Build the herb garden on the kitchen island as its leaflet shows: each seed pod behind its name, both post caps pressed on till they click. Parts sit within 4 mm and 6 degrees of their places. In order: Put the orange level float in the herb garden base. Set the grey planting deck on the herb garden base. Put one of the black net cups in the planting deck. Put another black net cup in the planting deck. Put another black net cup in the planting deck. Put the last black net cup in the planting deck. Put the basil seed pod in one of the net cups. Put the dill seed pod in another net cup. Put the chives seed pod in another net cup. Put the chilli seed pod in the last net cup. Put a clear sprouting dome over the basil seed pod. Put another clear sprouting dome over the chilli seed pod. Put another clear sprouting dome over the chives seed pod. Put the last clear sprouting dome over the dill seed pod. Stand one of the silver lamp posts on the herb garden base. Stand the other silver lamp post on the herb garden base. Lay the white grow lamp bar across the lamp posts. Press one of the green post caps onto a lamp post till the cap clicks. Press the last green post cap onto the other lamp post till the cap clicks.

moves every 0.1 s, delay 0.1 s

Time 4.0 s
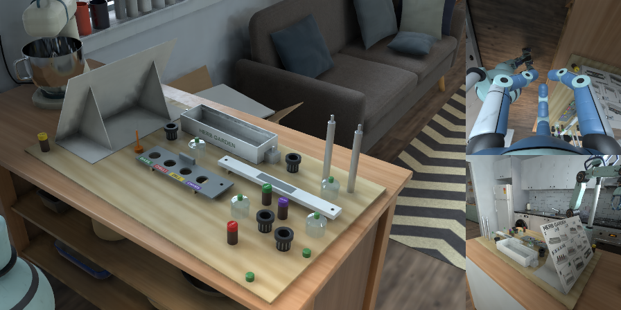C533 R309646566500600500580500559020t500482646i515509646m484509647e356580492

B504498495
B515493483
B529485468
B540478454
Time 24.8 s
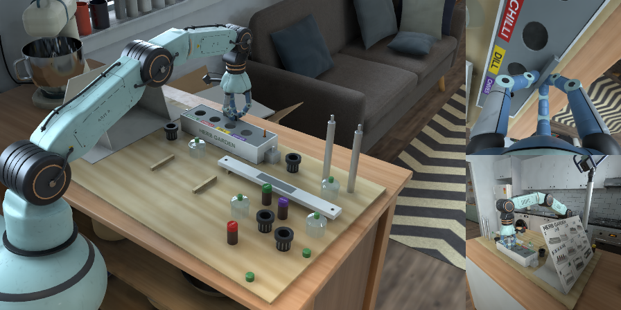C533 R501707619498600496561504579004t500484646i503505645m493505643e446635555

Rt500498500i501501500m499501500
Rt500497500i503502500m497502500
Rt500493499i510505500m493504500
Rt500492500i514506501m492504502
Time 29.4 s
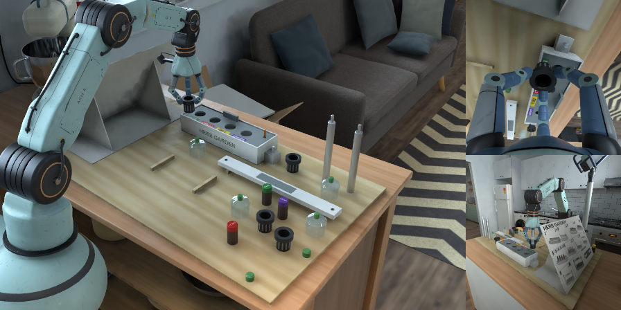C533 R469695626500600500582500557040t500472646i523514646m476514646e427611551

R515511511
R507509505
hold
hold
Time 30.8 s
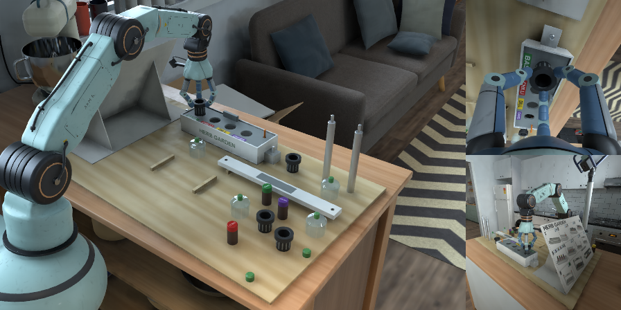C533 R472701629500600500582500557040t500472646i524513646m476514646e430618555

R500517500
R500515500
R500510500
hold
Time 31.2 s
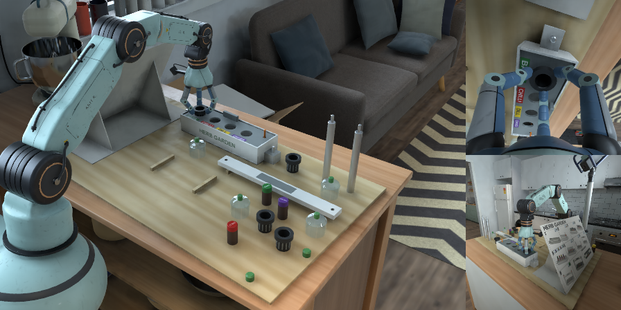C533 R472708629500600500582500557040t500472646i524513646m476514646e431620556

R500501500
hold
Ri487492494m512492495
Rt500508497i490494496m509494497
Rt500503499i497498499m503498499
Rt500499500i501500500m499501500
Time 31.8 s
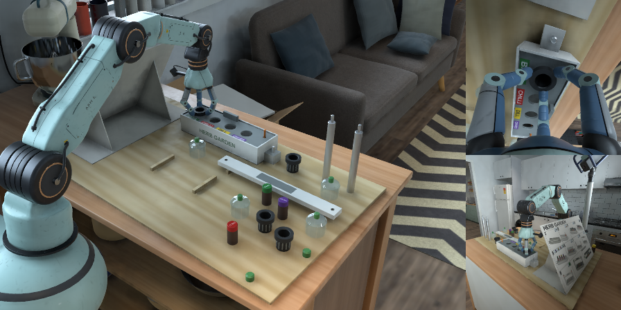C533 R472708629500600500582500557040t500472646i524513646m476514646e431620556

Rt500497500i503501500m498502500
Rt500495500i504502500m496503500
Rm497502500
Ri503502500
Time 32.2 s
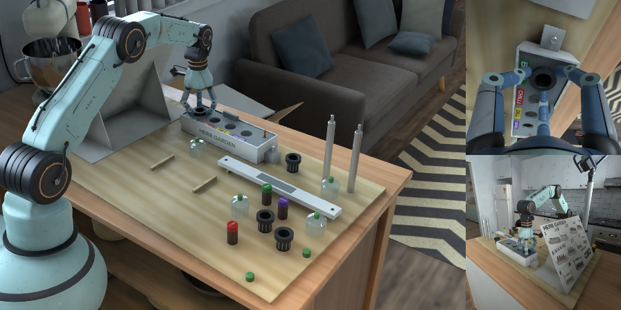C533 R472708629500600500582500557047t500468646i527515647m473516646e431620556

Ri502502500
R500499500t500497500i503503500m497501500
R503489497
R508479493
R520479482
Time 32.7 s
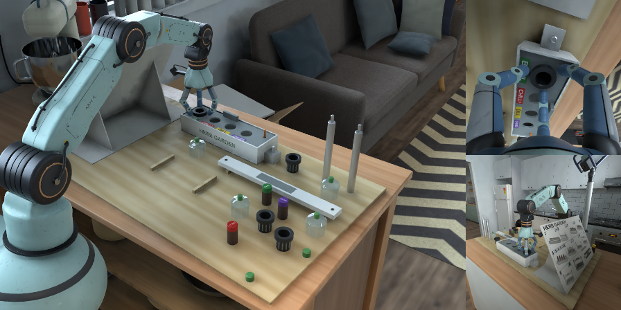C533 R473705628500600500582500557056t500464646i531518647m470518646e431618555

R532485472
R539492466
R540496465
R540498465
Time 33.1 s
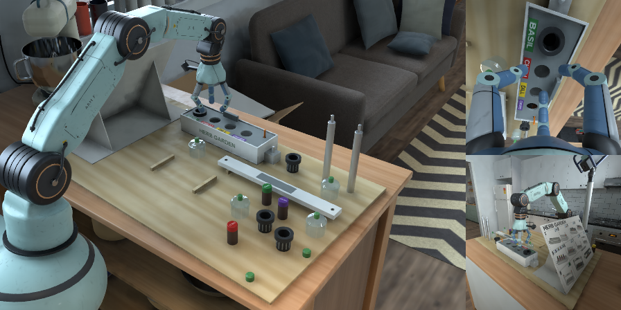C533 R487699616499600501582500557057t500463646i531518647m469518646e437614547

R540498466499500499500
R541498465
R540498465
R539498466
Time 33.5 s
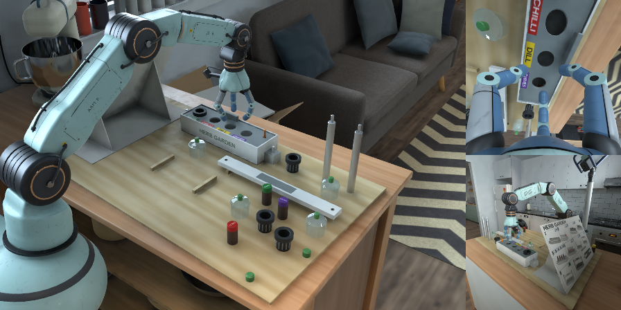C533 R507698598500600500582500557057t500463646i531518647m469518646e445615541

R539498466
R540498465
R541498465
R541499465
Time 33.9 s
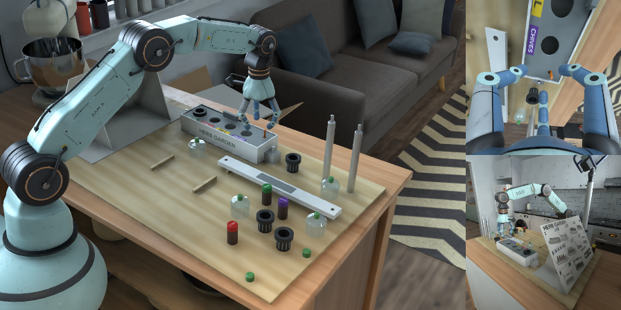C533 R522697585500600500582500557057t500463646i531518647m469518646e454619535

R540501465
R538510467500499499500
R534520471
R521526482
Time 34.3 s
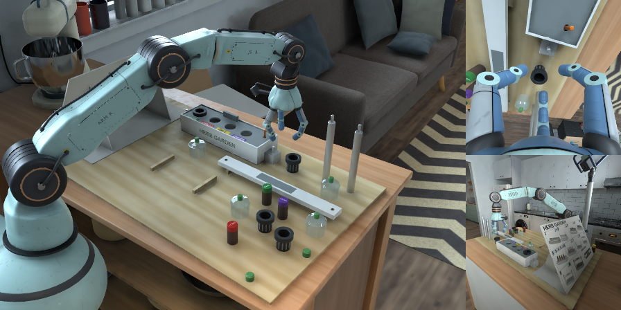C533 R539700571500600500582500557057t500463646i531518647m469518646e464628529

R509525493
R502515499
R500505500
hold
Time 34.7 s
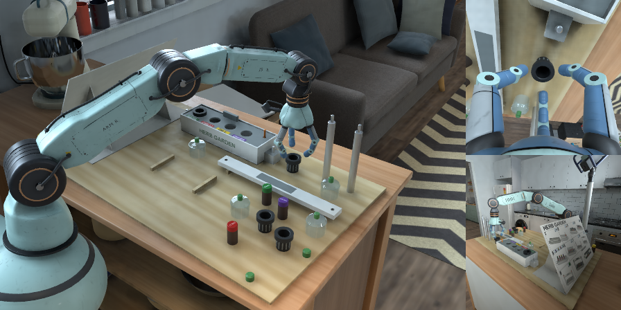C533 R543708568500600500582500557057t500463646i531518647m469518646e466631529

hold
hold
R499507500
R499513500t500504500i496497500m504498500
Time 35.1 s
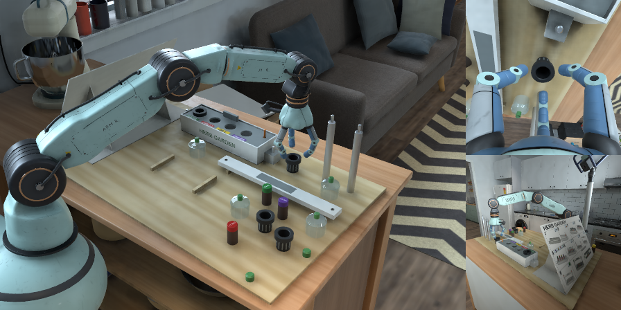C533 R543709568500600500582500557057t500463646i531518647m469518646e465631529

R499514500
R500510500t500504500i496497500
R500506500t500504500i496498500m504498500
Rt500504500i495498500m504498500
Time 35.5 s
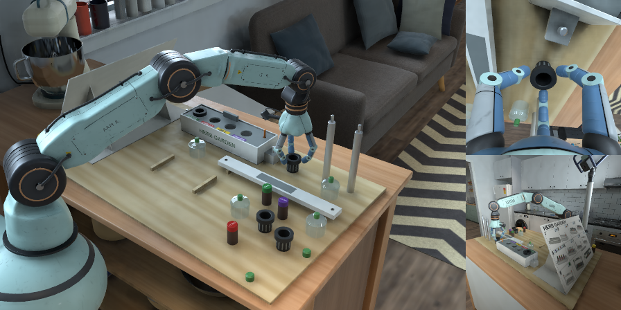C533 R543714567500600500582500557047t500468646i527515647m473516646e466632529

Rt500504500i496498500m504498500
Rt500504500i496497500m504498500
Rt500502499i497498498m502498499
Rt500506498i491495496m508495497
Rt500510496i486492494m513492494
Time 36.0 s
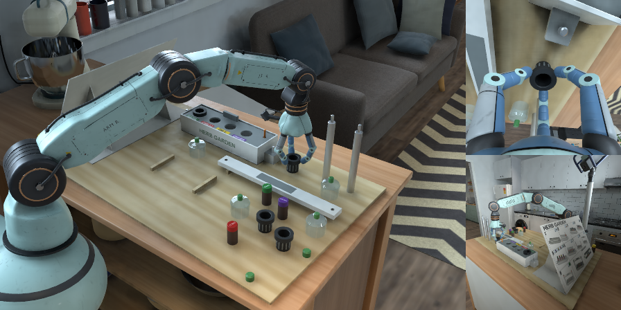C533 R542714567500600500582500557042t500471647i525514647m475514647e466632529

Rt500511496m514493494
R500498500
R500489500
R498478502m513493495
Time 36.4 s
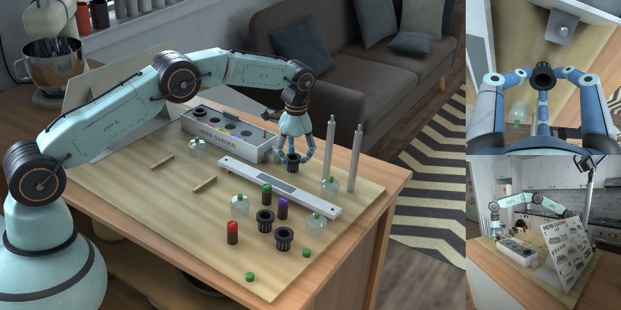C533 R542713568500600500582500557040t500472646i524514646m476514646e466632529

R492467506
R485461512
R477465520
R471473526
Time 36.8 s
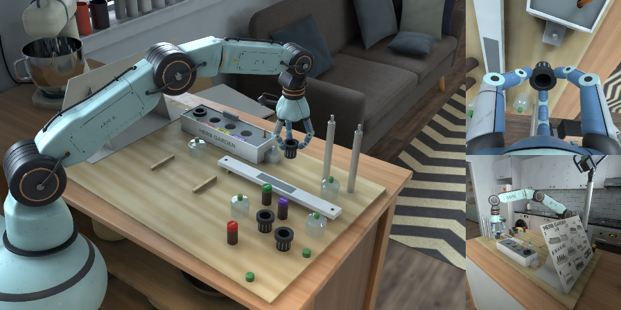C533 R538698571501600500582499557040t500472646i524514646m476514646e460624531

R468481529
R465486530500501500500
R464489531
R465492531
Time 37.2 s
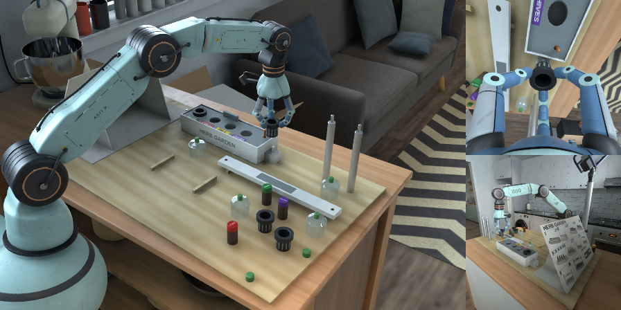C533 R524691584501600500582499557040t500472646i524514646m476514646e451615535

R466502530501500500500
R470512527
R482519517
R493521507
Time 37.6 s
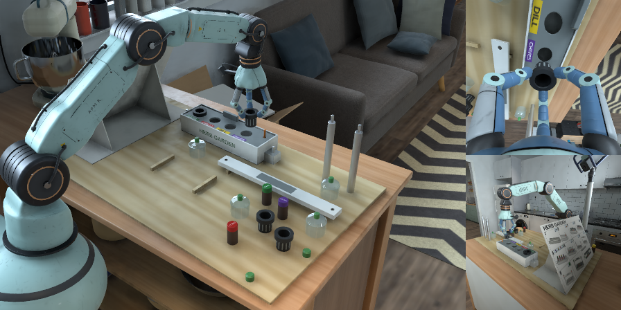C533 R510693596502600501582498557040t500472646i524514646m476514646e445613539

R499514501
hold
hold
hold
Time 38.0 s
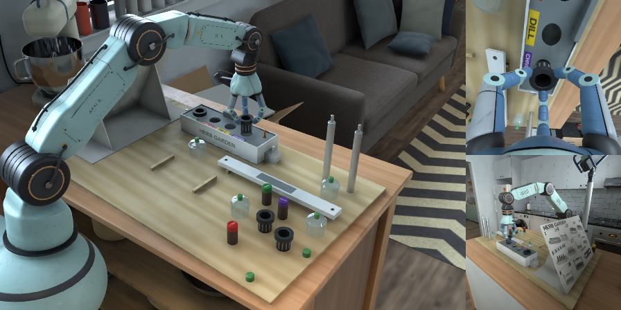C533 R509698597501600501582498557040t500472646i524514646m476514646e445614540

hold
R500504500499500500500
R501508500
R501510500
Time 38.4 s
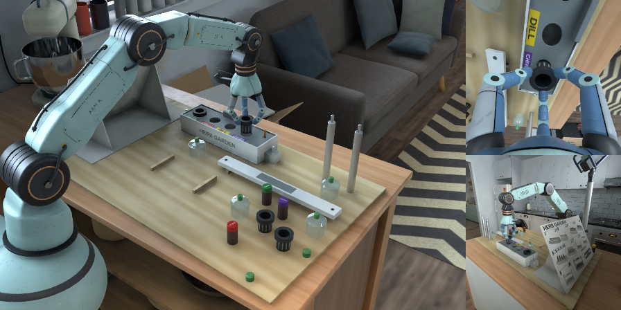C533 R509699597501600500582499557040t500472646i524514646m476514646e445615540

R500511500
R500514500
R500517500
R500515500
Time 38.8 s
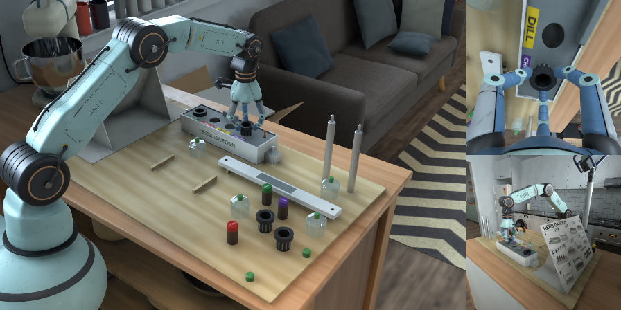C533 R509705597501600500582499557040t500472646i524514646m476514646e446617541

R500510500
R500505500
hold
hold
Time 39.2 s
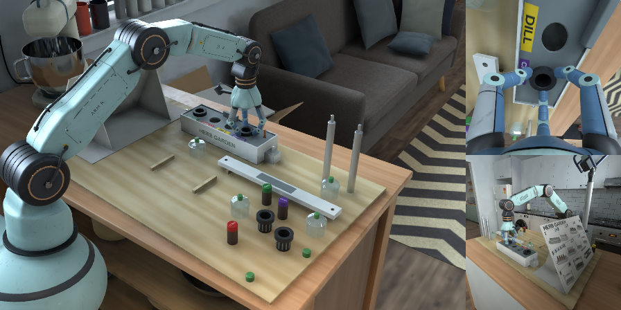C533 R509708597501600500582499557040t500472646i523514646m476514646e447617542

Rt500507498i491494497m510495497
Rt500502499i497498499m504498499
Rt500499500i501500500m499500500
Rt500497500i503502500m497501500
Rt500496500i503502500m497502500
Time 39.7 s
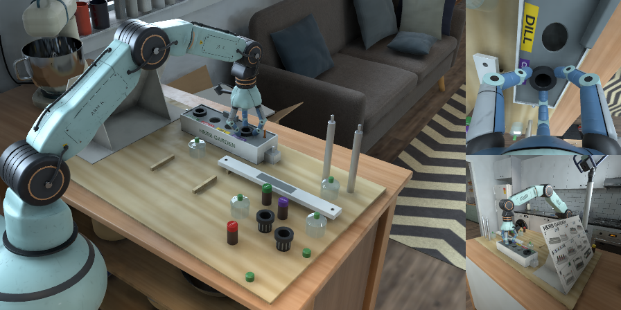C533 R509708597501600500582499557043t500470646i525514646m475514646e447617542

hold
hold
Ri501501500
R500499500t500496500i504503500m497501500
R501490497t500495501i505503500m497502500
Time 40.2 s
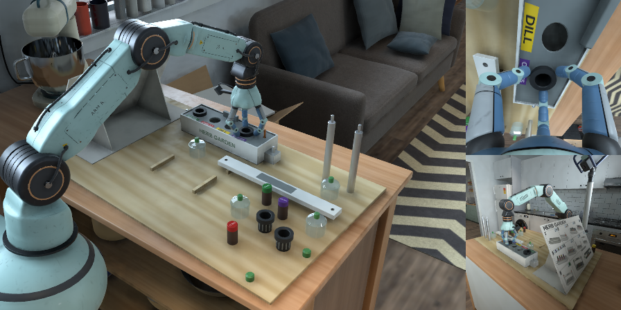C533 R509708597501600500582499557050t500466646i528516646m472516646e447617542

R501480490t500497501i504502500m497502500
R503481474
R504488458
R506495450499500501500
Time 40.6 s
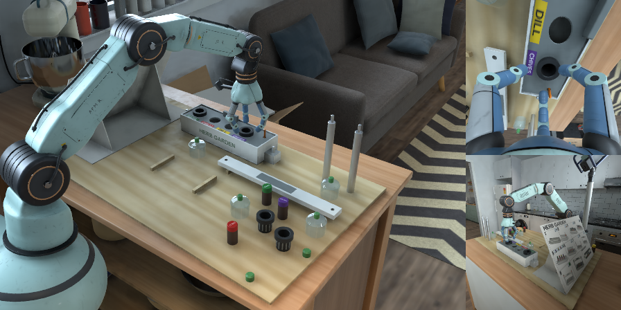C533 R510701589502600500582499557057t500463647i531518646m469518646e445609535

R506499449
R506502448
R506502448
R506502448
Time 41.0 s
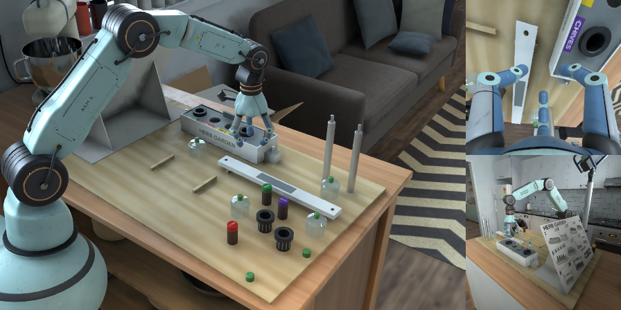C533 R513701564501600500582500557057t500463647i532518646m469518646e444602524

R506502449
R505502449
R506502449
R506502448
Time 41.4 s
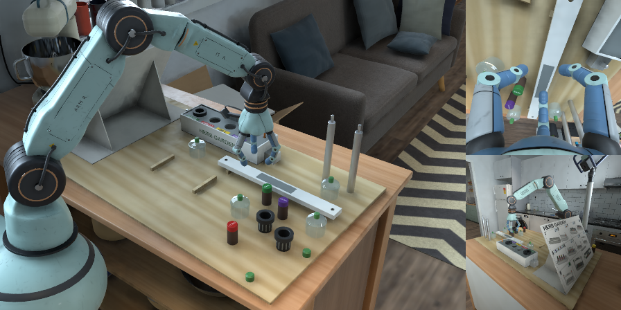C533 R515702541500600500582500557057t500463647i532518646m469518646e443597515

R506502449
R505502448
R506502448
R506504450499499500500
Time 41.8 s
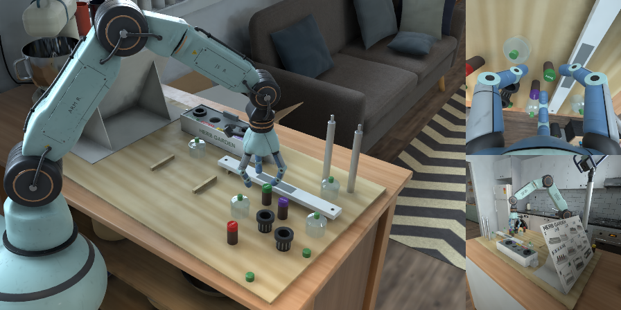C533 R518703521500600500582499557057t500463647i532518646m469518646e444595506

R506506452
R504511465
R502514479
R501510491
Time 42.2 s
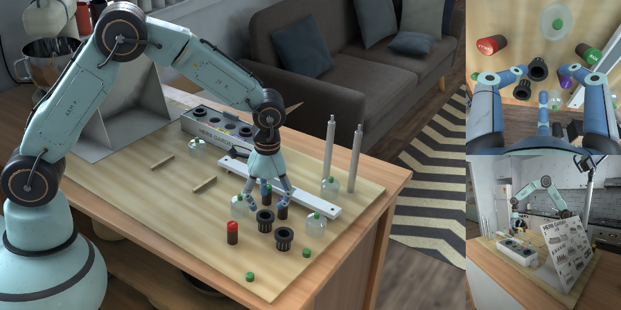C533 R520707503500600500582500557057t500463647i532518646m469518646e447596501

hold
hold
hold
hold
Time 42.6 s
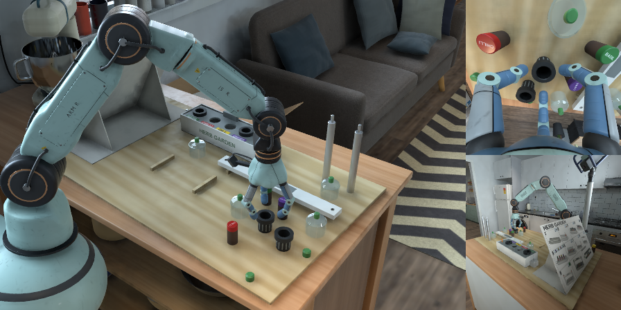C533 R520708502500600500582500557057t500463647i532518646m469518646e447596500

R499506501
R498512502t500505500i496498500m504498500
R499512501
R500509500t500505500i496498500m504498500
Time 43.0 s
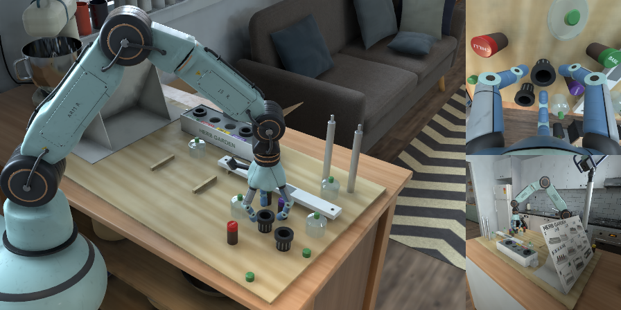C533 R519712502500600500582500557051t500467647i529517646m471517646e449597501

R500505500t500505500i496498500m504498500
Rt500505500i496497500m504498500
Rt500505500m504498500
Rt500501500i500499500m500499500
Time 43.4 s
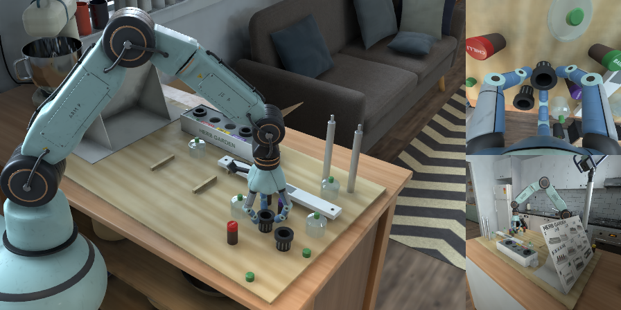C533 R519713502500600500582500557044t500471647i526515647m474515647e449598501

Rt500505498i494497498m505496498
Rt500509497i489494496m511493496
Rt500512495i486492494m514492494
Rt500511496
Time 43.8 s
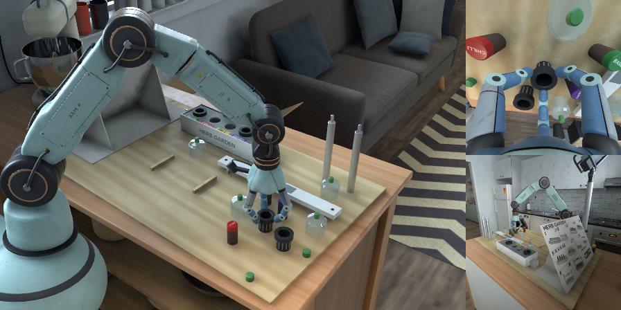C533 R519713502500600500582500557041t500473646i525515646m475514646e449598501

R500498500
R499487501
R498474504
R495465515
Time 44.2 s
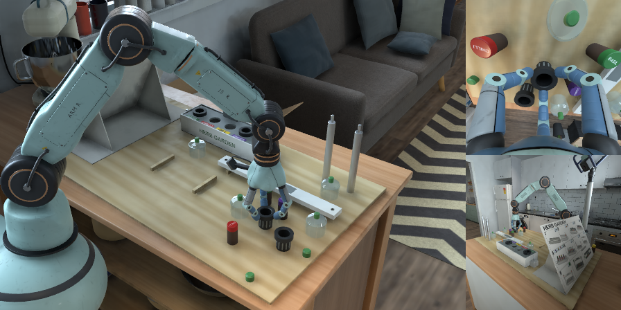C533 R519707503500600500582500557041t500473646i525515646m475514646e446595501

R491464528
R488473541
R486485549
R484494552
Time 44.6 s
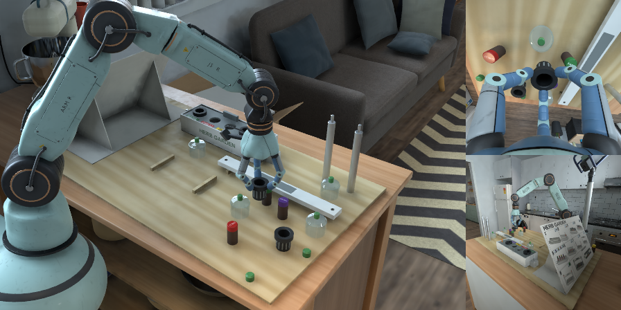C533 R514696520501600499582500557041t500473646i525515646m475514646e438591506

R484498553501501500500
R484499553
R484499553
R483499553
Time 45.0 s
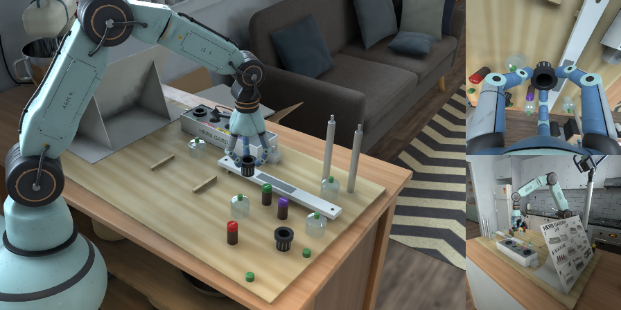C533 R507695543501600499582500557041t500473646i525515646m475514646e435591514

R483498553
R484498553
R484499553
R484499553
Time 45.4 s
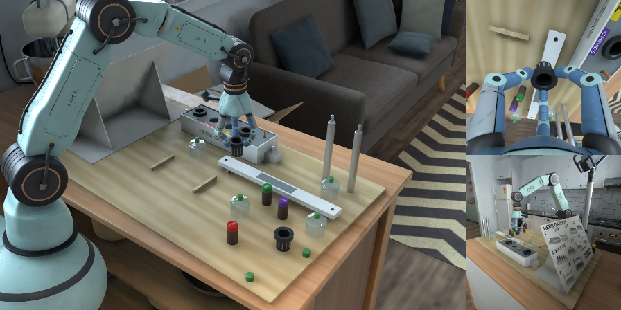C533 R500694566501600499582500557041t500473646i525515646m475514646e434594522

R484498553
R483498553
R484499552
R484499553m514494495
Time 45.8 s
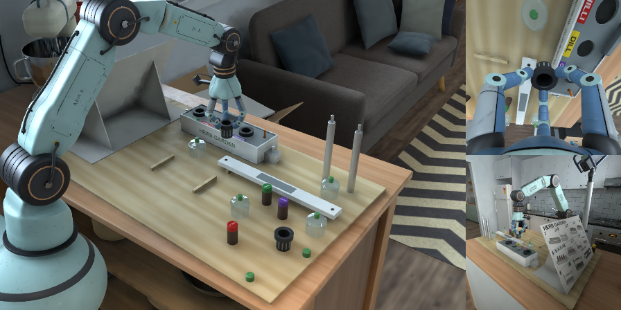C533 R493694589501600499582500557041t500473646i525515646m475514646e433600532

R484498553
R484499552
R484502550
R488509538
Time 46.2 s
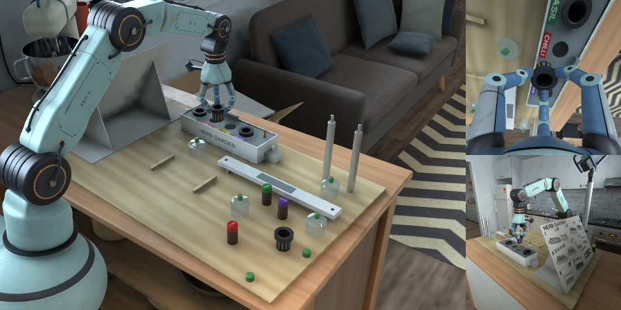C533 R485693611501600499582500557041t500473646i526515646m476515646e434609545

R493513524
R498509510
R499504503
R500500500i486493495m513492495
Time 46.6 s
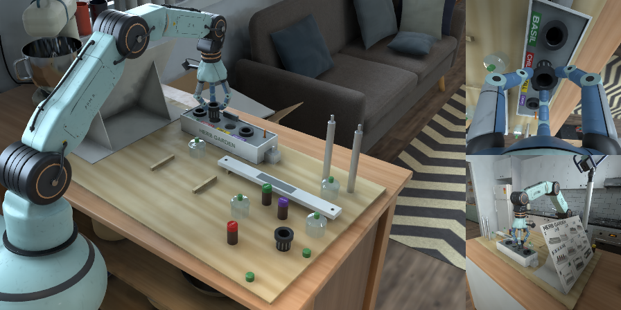C533 R484697618501600499582500557041t500473646i526515646m476515646e434614549

R500499500501500500500
hold
hold
hold
R501505499499500497500
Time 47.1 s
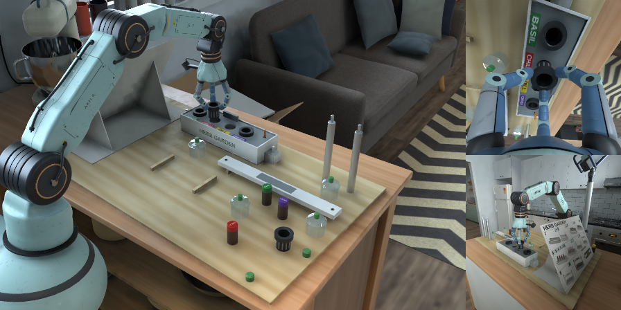C533 R484697618501600500582499557041t500473646i525515646m476515646e434613549

R501509499498500495500
R500509500498500496500
R501510500
R501514500
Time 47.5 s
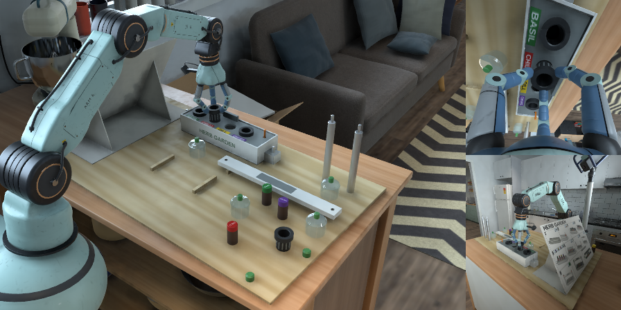C533 R484701618506600498582496557041t500473646i525515646m476515646e433614550

R500518500
R500515500
R500510500
R500505499
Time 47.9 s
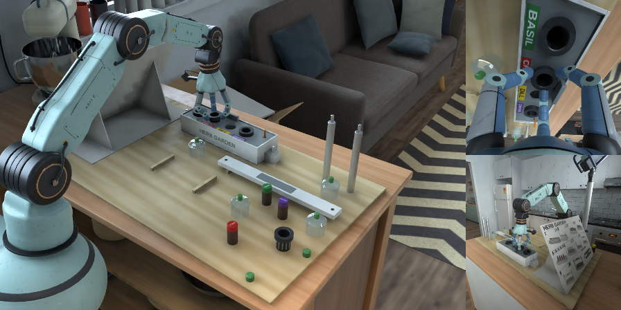C533 R484707618506600497582496557041t500473646i525515646m476515646e434616551

hold
R500500500
hold
Rt500507497i489495496m510495496
Rt500502499i496498499m504498499
Rt500499500i501500500m499500500
